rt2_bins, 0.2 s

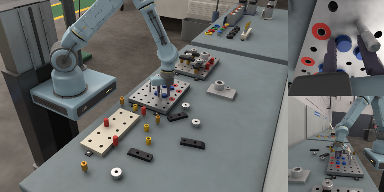R 483 202 43, 9 -11 -99, -76 -65 0, 33. Base. Camera 871 -672 667, -42 72 -56, 86 51 0

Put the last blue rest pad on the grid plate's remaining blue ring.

0 129 129 151 128 128 128 137 128 128 128
